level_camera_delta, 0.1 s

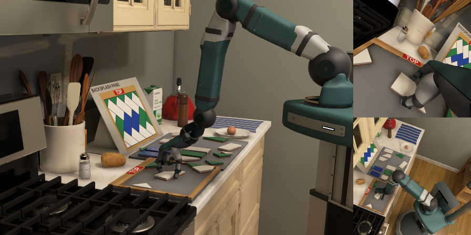R -14 512 1561, -6 99 -10, -80 1 60, 31, tips 15 14 124, 15 78 125, 6 43 71. Base. Camera 540, 1 20 98, 100 -3 0

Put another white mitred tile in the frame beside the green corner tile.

R499494500500500500485t501510499i501490499m500500498
